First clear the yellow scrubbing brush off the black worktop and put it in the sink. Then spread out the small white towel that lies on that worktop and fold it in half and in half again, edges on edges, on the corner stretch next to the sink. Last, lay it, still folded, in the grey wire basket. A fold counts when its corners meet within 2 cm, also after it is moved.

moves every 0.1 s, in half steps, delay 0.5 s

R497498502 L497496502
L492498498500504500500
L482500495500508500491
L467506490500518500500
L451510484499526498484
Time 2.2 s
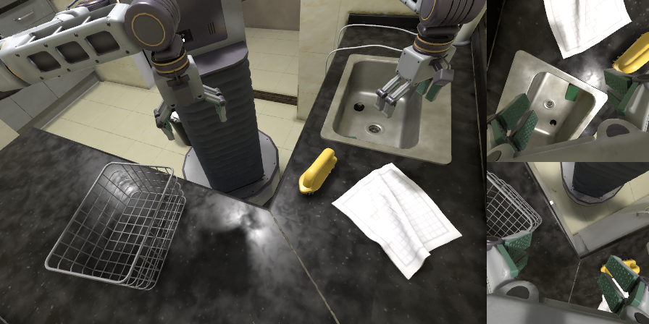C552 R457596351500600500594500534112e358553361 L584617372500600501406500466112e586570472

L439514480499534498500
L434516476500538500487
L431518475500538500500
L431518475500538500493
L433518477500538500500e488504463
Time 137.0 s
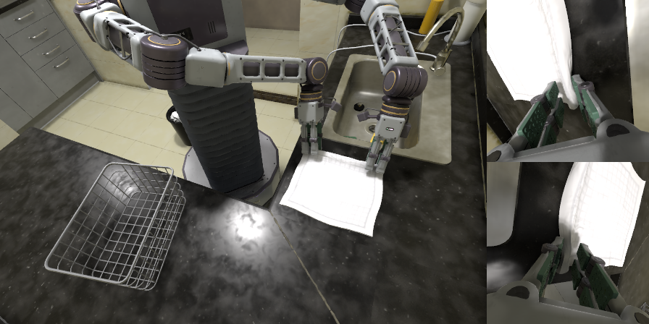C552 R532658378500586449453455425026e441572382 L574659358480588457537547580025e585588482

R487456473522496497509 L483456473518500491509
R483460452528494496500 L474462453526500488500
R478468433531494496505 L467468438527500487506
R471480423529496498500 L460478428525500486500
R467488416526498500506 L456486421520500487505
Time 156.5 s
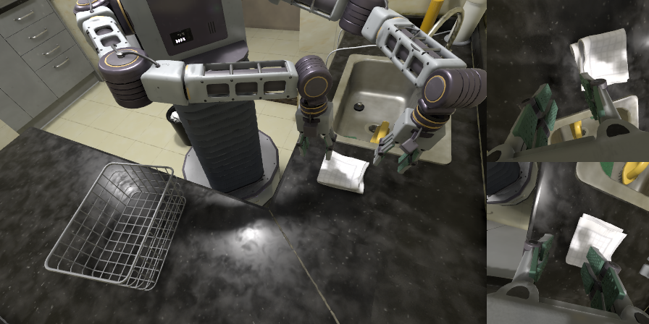C552 R534642362513599494591486460059e426572371 L579642348488599505409487539050e573588446

R498496501
hold
hold
L497496502
hold
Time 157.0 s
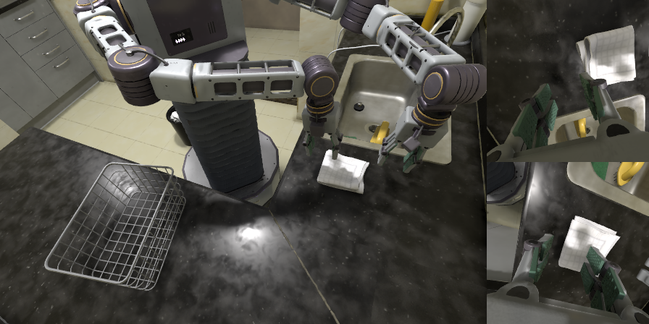C552 R536642362514599494591485460059e428572372 L579642348490599504408489539050e574588446

hold
R500504500
R503514501499500498496
R508530502
R513542501500502500493
R516548502
R513548501
R508540502
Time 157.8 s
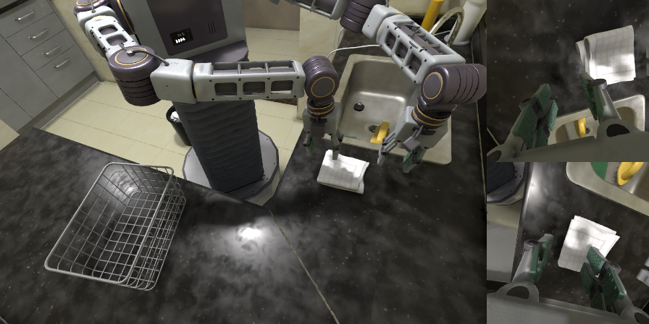C552 R537644362514599494590485460058e428573372 L579642348490599504408489539050e574588446

R503532501
R501520502
R498514501 L497496502
R498508501
R497504502
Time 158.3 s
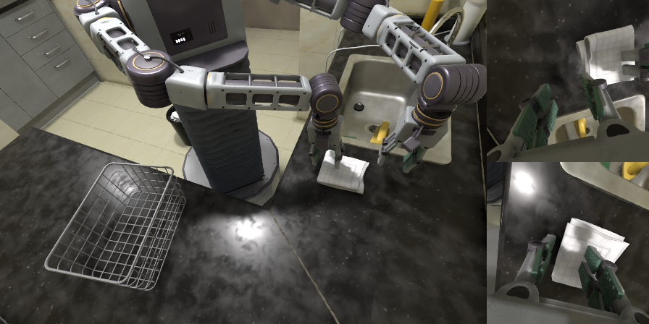C552 R540656362514599494590485459052e434580377 L579642348490599504408489539050e574588446

hold
hold
R500502500
R503502498501500497485
R509500496
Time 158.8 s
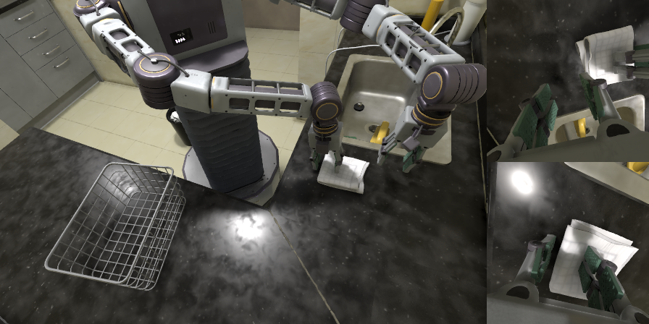C552 R541660362514599494590485460052e435581378 L579642348490599504408489539050e574588446

R511500495499500498476
R511500495
R509498496500500500490
R508498497500500500490
R508498497500500500491
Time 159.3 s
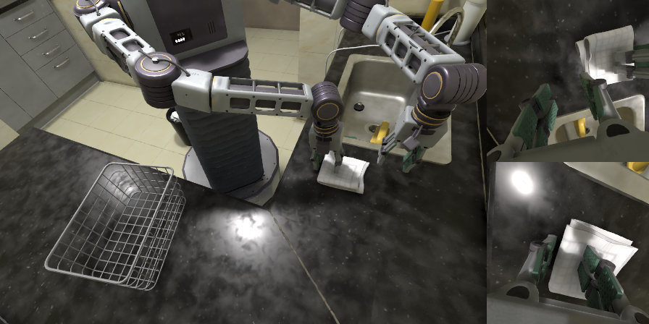C552 R542660362514599494590485459036e436582379 L579642348490599504408489539050e574588446

R504498499500500500493
R501498502500500500494
R497500502500500500495
R496500501500500500495
R496500501499500498495
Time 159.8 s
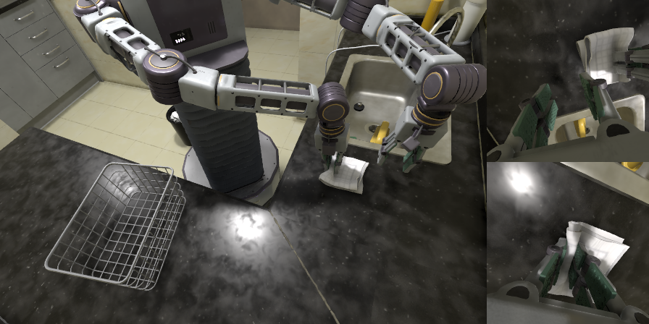C552 R545659360514599493590485459013e440582383 L579642348490599504408489539050e574588446

R498492501
R500480500499500496500
R502458499496500491500
R501438497494500487500
R497418495495500484500
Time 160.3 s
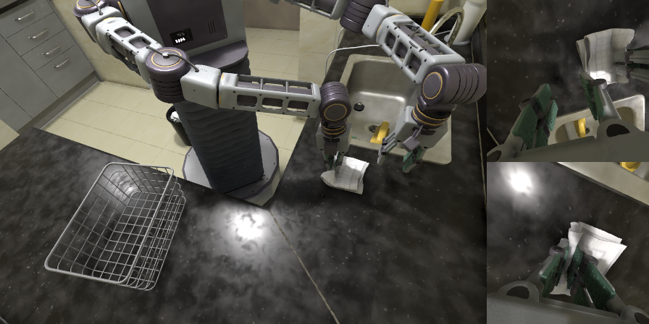C552 R546659360514599493590484460009e440582383 L579642348490599504408489539050e574588446

R491408494494500483500
R482404490494502483500
R471406488494506487500
R452412481496512491500
R433422477497518495500
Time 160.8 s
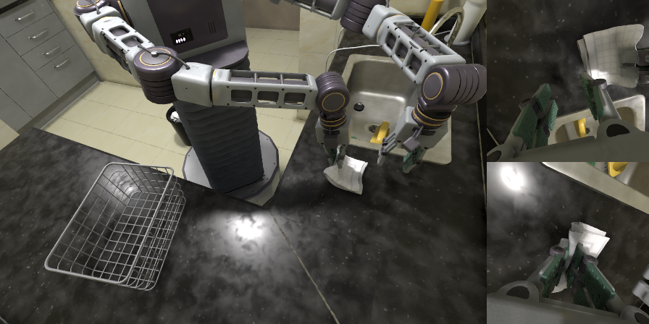C552 R547648359522597490588476460009e434576377 L579642348490599504408489539050e574588446

R416432474499524498500
R410436472500526500500
R407438470500528500500
R405438469500528500500
R405440471501530502500
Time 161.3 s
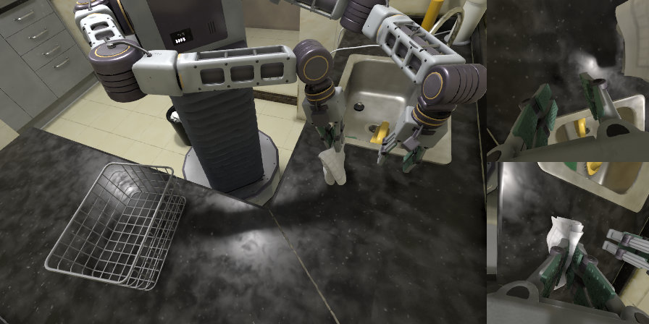C552 R537625355531593482582464455008e418564366 L579642348490599504408489539050e574588446

R407440470501530502500
R404446470501528502500
R402456466501528502500
R397470462501528502500
R393480457501528502500
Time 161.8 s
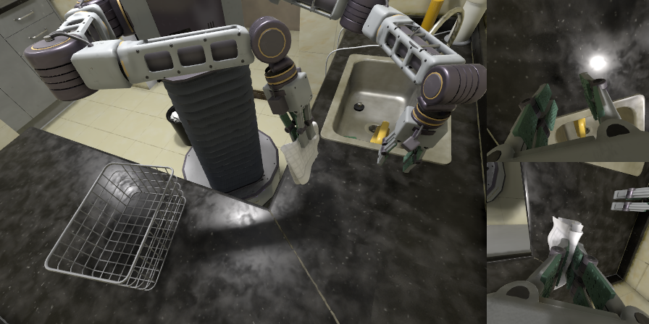C552 R514609348527593475569463437008e397554360 L579642348490599504408489539050e574588446

R393488457500528500500e420494505
R392490456500528500500e420492509
R392492458501526502500e424498511
R392490458501526502500
R391490457501528502500
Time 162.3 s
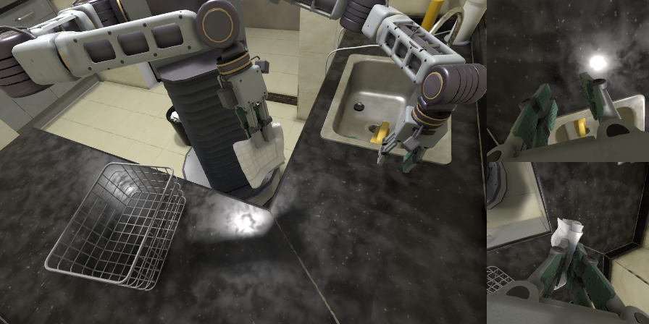C552 R489599339521593470552463423008e376550359 L579642348490599504408489539050e574588446

R393492457500528500500
R393492457500526500500
R393490457500526500500
R394490459501526502500
R394490459499528503500
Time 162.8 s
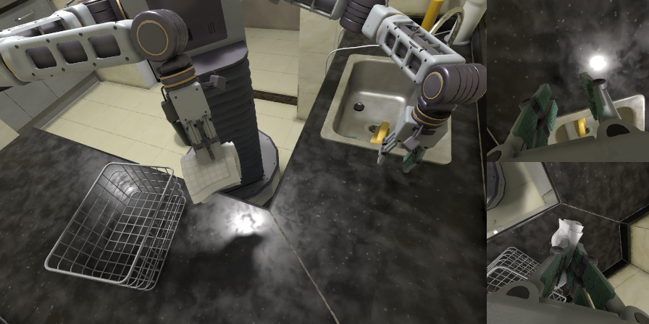C552 R461597328513593466533463413008e354549363 L579642348490599504408489539050e574588446

R394490459498528501500e448504529
R394488459500526500500e449504531
R393488460500526500500e453506531
R396490461500526500500
R401490462498526501500
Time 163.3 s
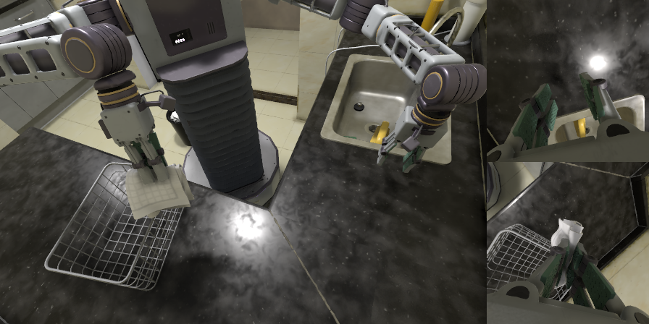C552 R434596317505593464512463408008e336552370 L579642348490599504408489539050e574588446

R408490465498524501500
R428492473498518501500
R453494483500512500500
R480496494
R494496499
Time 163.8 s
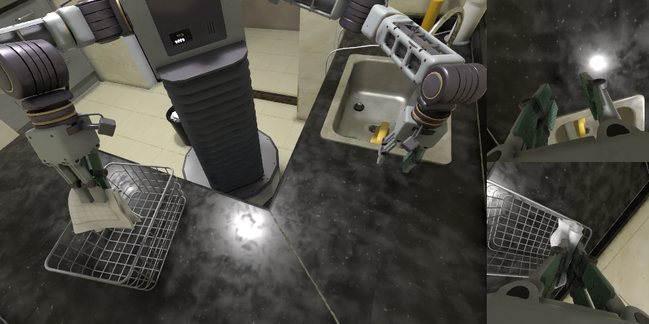C552 R407594306497593463491463408008e323554379 L579642348490599504408489539050e574588446

hold
hold
hold
R499496503500502500500
hold
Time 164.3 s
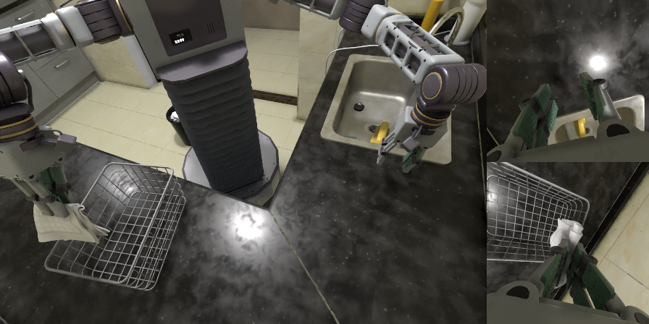C552 R396593302493593463483463409008e319556382 L579642348490599504408489539050e574588446

hold
hold
R499498503
hold
hold
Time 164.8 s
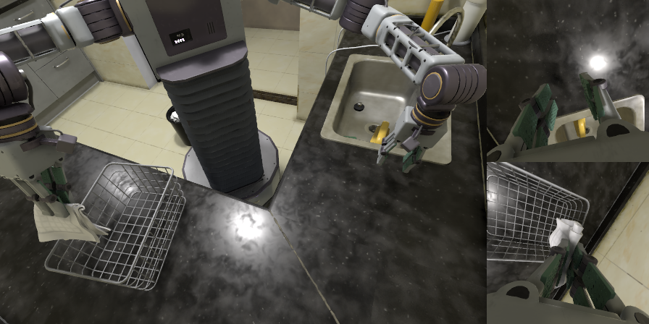C552 R396593302493593463483463409008e319556382 L579642348490599504408489539050e574588446

hold
hold
hold
R498508501497502499500
R499524498496502501500
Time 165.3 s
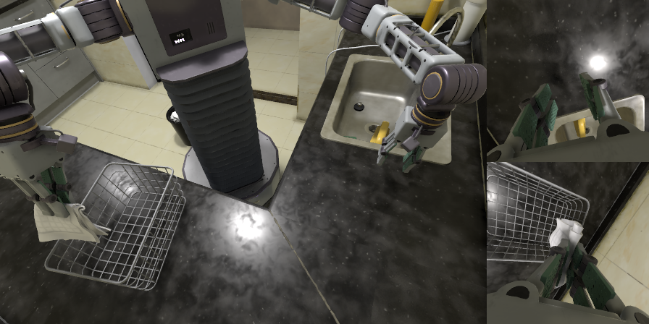C552 R396593302493593463483463409008e319556382 L579642348490599504408489539050e574588446

R497548495491500501500
R496566493488500500500
R493580493487500502500e492518505
R493584493487500502500
R495582496487500502500
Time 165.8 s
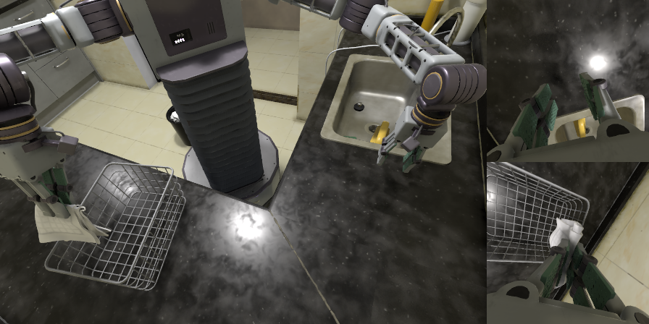C552 R396595301492592462482461410008e319556382 L579642348490599504408489539050e574588446

R497580499488502500500
R498572504491502501500
R499566510493500500500
R502556518
R504548524
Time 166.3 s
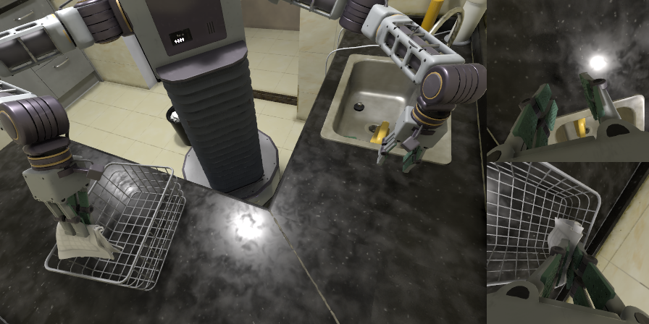C552 R394616299491588453483452414008e316562384 L579642348490599504408489539050e574588446

R504538528
R506534532503500501500
R510524534
R512518537504500499500e506500494
R512512540e504498495
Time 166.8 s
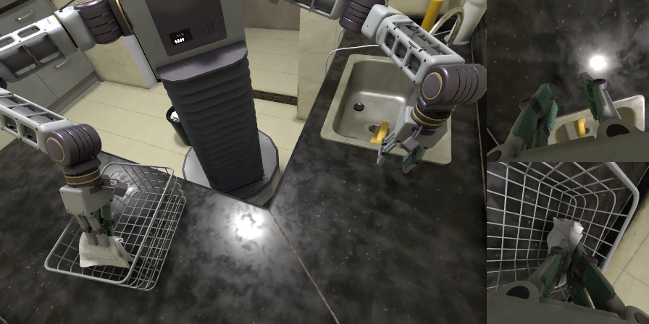C552 R395633302491585449483448416008e316566384 L579642348490599504408489539050e574588446

R514508543504500499500e504498495
R514510543508502497500
R515512541511502498500
R512520537513500498500
R510526534515500497500
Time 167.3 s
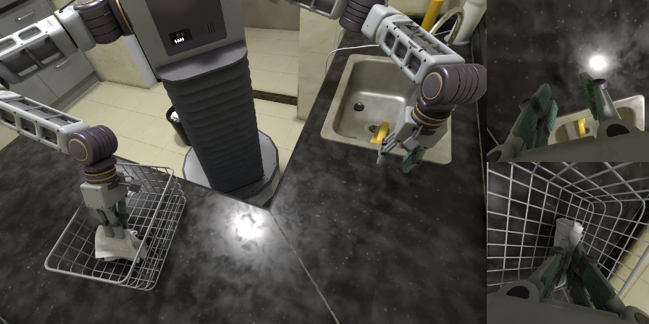C552 R397640310491587451484450415008e316567384 L579642348490599504408489539050e574588446

R506530532518500495500
R507532529518500495500
R507528526517500496500
R505526523515500497500
R503524519512500497500
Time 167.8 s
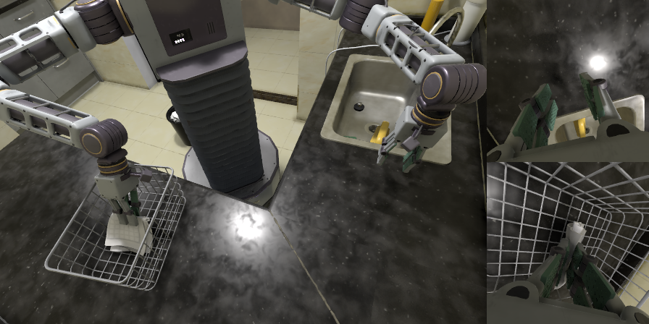C552 R401645320492591460483459411008e316568384 L579642348490599504408489539050e574588446

R502522518511500498500
R502516513
R502510511506500498500
hold
hold
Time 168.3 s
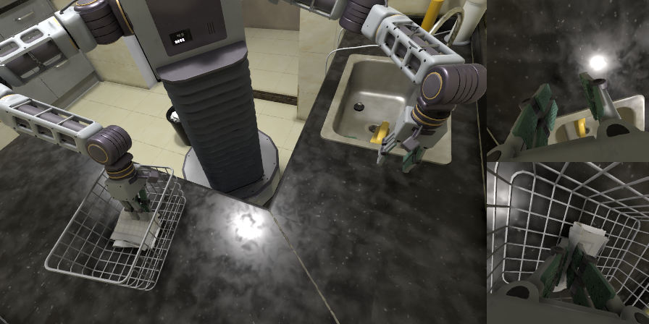C552 R402653326495596472482472406008e317570383 L579642348490599504408489539050e574588446

hold
R498498501500500500527
hold
hold
hold
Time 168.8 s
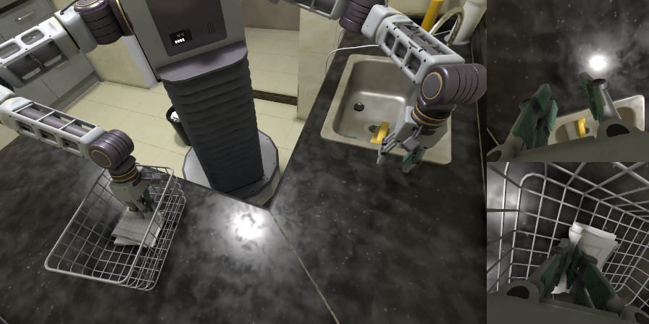C552 R403656328496597476482476405008e318571382 L579642348490599504408489539050e574588446

hold
R499490503
R499480506503500501500
R498464508504500499500
R501452509506500498504
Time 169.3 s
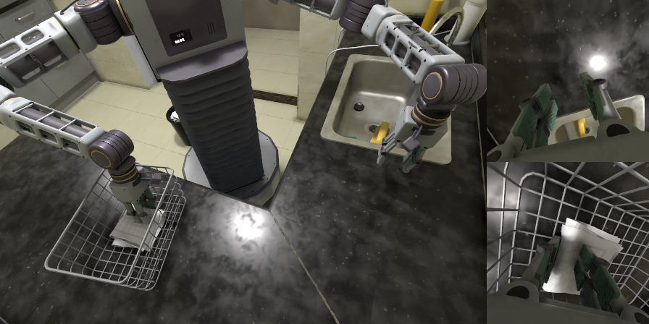C552 R403656328496597476482476405035e318571382 L579642348490599504408489539050e574588446

R499440503509500499500
R498430494511500498511e504478495
R497428481513500498500
R497432466515500497509
R495446456519500497500
R493454449519500497505
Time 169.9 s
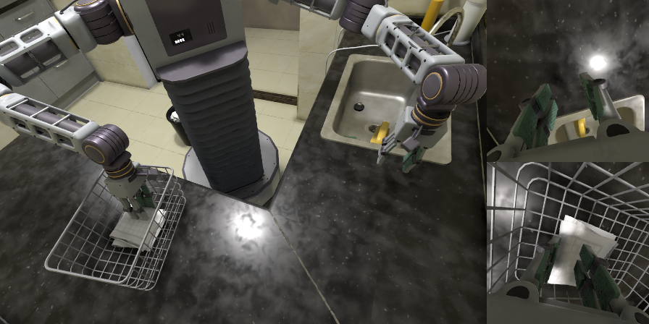C552 R403649329497598480482479404039e316569384 L579642348490599504408489539050e574588446

R494468458515500497500
R496480472509500499500
R497490488504500499500
hold
hold
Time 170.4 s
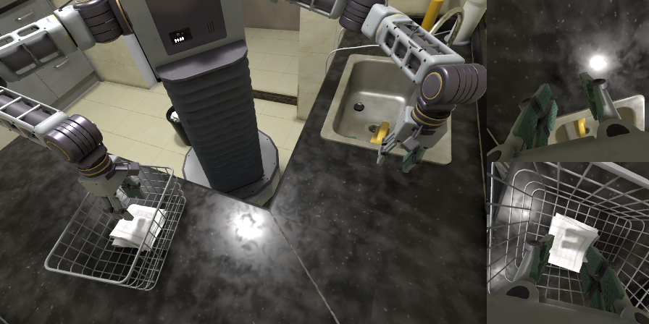C552 R402633321499600494481494402058e320564380 L579642348490599504408489539050e573588446

hold
R499506498498502501497
R498518494498506501500
R497534488500510500500
R494548483500514500500
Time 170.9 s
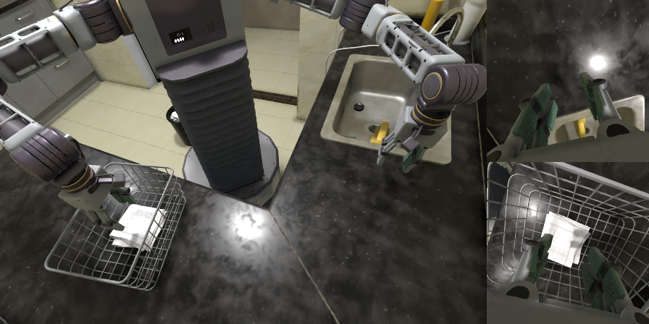C552 R401630316500600500481501402060e322564378 L579642348490599504408489539050e574588446

R493558478497516499500
R495560477496518501500e519512485 Le496500491
R495558482497516499488e519510485
R496552486497512499500
R497546492
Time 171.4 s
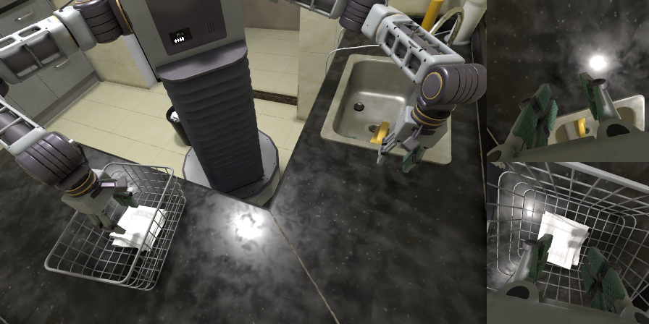C552 R401635314500600500476500403060e323566377 L579642348490599504408489539050e574588446

R498538497498504501500
R498528501
R498518501
R499510503
R499504503
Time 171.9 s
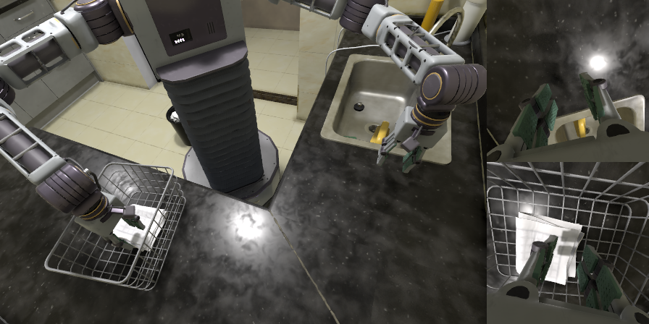C552 R399651308499600499464499407045e327569375 L579642348490599504408489539050e574588446

hold
R499500503
hold
hold
R501498504
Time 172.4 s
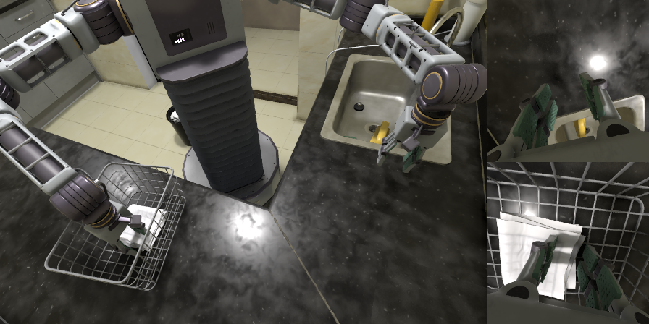C552 R399657308499600498462498407045e327571374 L579642348490599504408489539050e574588446

R503498508500500500490
R502498511
R503498512500500500481
R502498511
R503498508
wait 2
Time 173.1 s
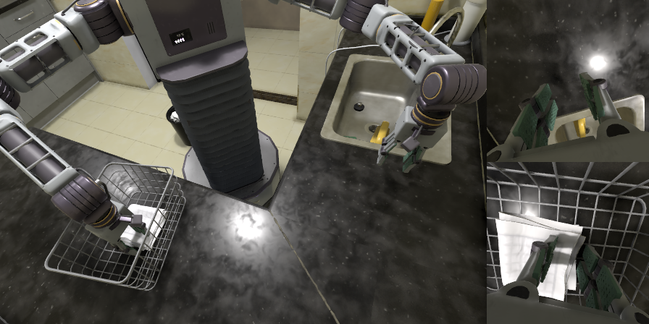C552 R399657309499600499463498407037e327571374 L579642348490599504408489539050e574588446

R499498503
hold
R499498503
R502498506
R502498511500500500490
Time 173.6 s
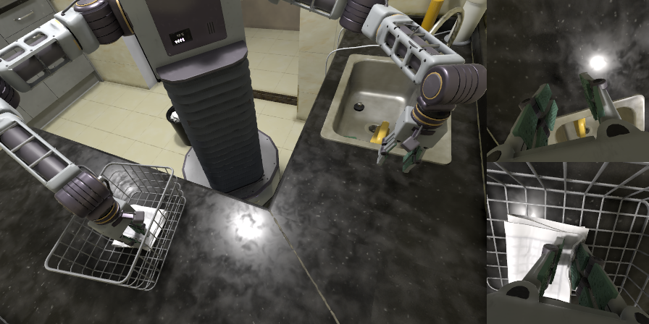C552 R400657310499600499463498407024e327571374 L579642348490599504408489539050e574588446

R503498512500500500490
R502498511500500500490
R501498509500500500493
R501498504500500500493
R499494503503498498500
R499486503507494496500
R502476506512490492500
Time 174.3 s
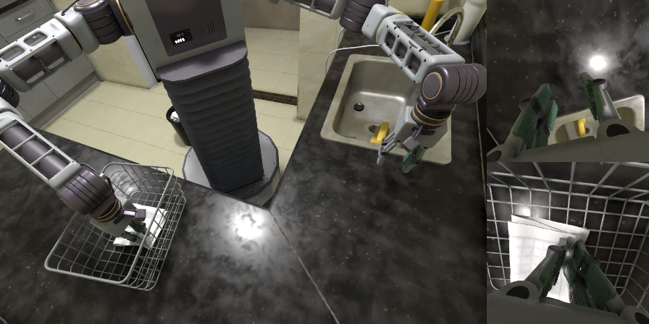C552 R401657312499600499462498407014e326571375 L579642348490599504408489539050e574588446

R504466509518486488500
R505464511526484488500
R506468513527482487500
R508470512526480488500
R506472513524482489500
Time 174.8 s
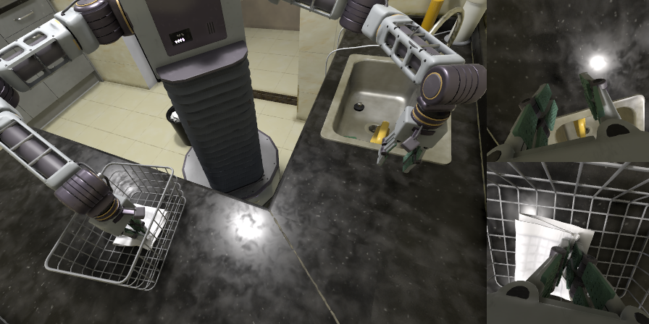C552 R401655313502600503466504406007e326570375 L579642348490599504408489539050e574588446

R505478511519486492500
R503486508513492494500
R501492504507496496500
hold
hold
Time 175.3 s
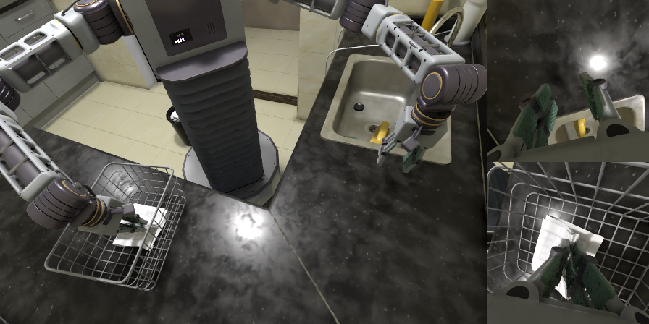C552 R403647316511596526483528405007e329570373 L579642348490599504408489539050e574588446

hold
R500502500503500501500
R499506496507498500500
R500514488512498497500
R498520482514498496500
R500524481514500496500
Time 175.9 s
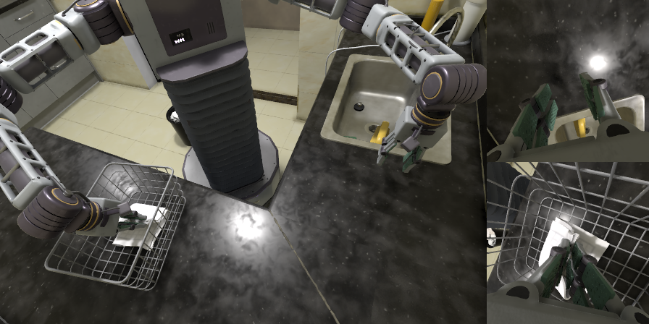C552 R403646317512594533488534407007e330571372 L579642348490599504408489539050e574588446

R499524484512500497500
R497520488
R497516492
R498510497500500500500
R499504498
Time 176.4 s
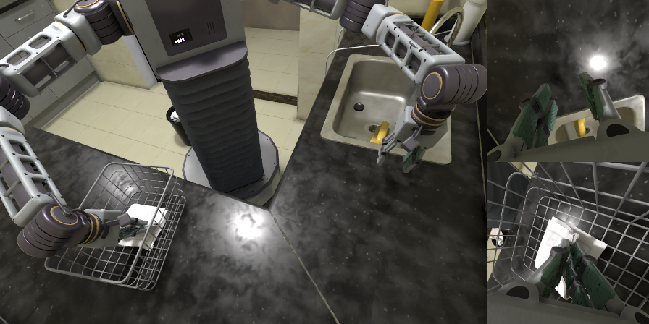C552 R403650313514590542490544411007e337574368 L579642348490599504408489539050e574588446

hold
R499498503500500500518
R499498503
hold
hold
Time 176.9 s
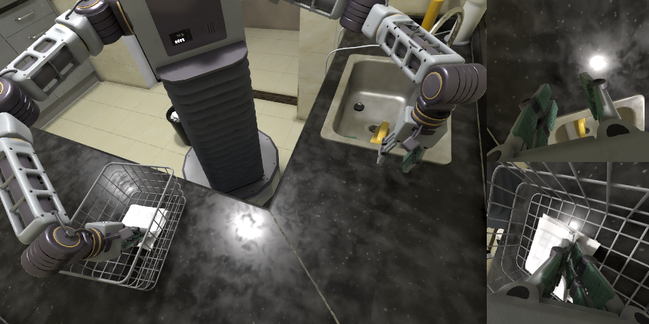C552 R402655310515588545490547412007e341577367 L579642348490599504408489539050e574588447

R499494503
R499488498
R497478492e513488494
R494462487497500499500
R494450483494500502508
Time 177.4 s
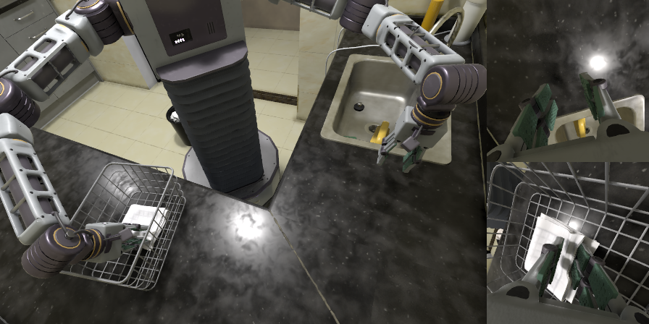C552 R402655310515588545490547412025e341577366 L579642348490599504408489539050e574588446

R494446483486502504500
R495444484477504508519
R493442493469504511500
R495442503465504513514
R495440515465504513500
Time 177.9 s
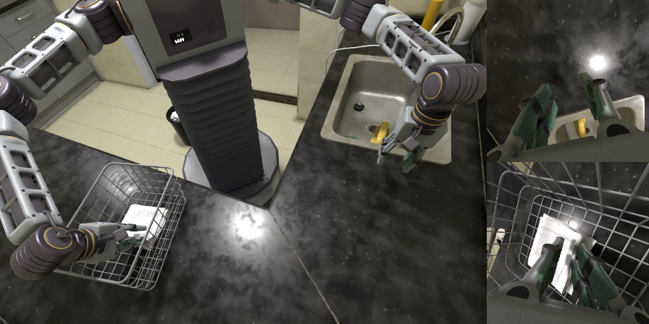C552 R402648308515589544490545411026e341573366 L579642348490599504408489539050e574588446

R495440522468504514507
R497452521476504511500
R498468516484502508500
R499484510492500503500
hold
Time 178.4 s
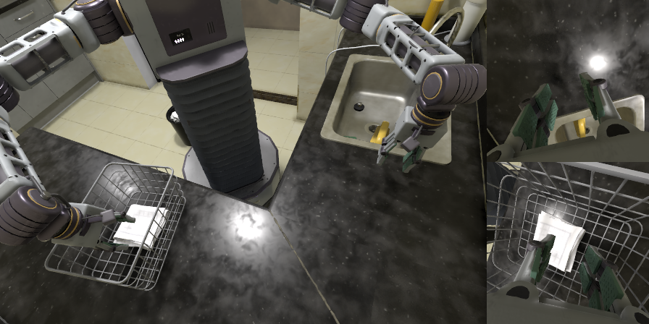C552 R400634306507598518483519403056e330565372 L579642348490599504408489539050e574588446

hold
hold
R501484504500500500507 L499496503499500498508
R500468507498500501526 L499496503499500498531
R502442513497500502500
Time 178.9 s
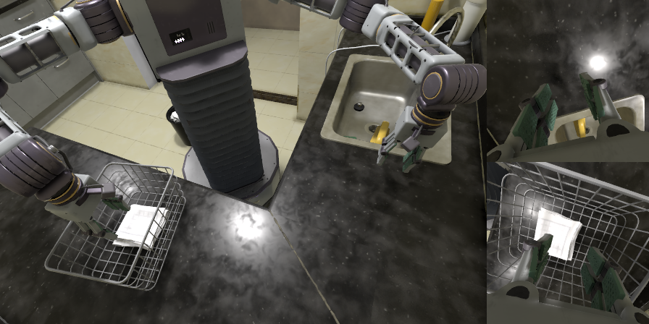C552 R400627310501600505481505402060e325563376 L579642348490599504408489539050e574588446

R502424518496500501535 L499498503500500500540
R503416519496500501500e499476503
R503418519496500501516e501476502 L499498503500500500519
R503436515497500502500e504480499
R502458511498500501500
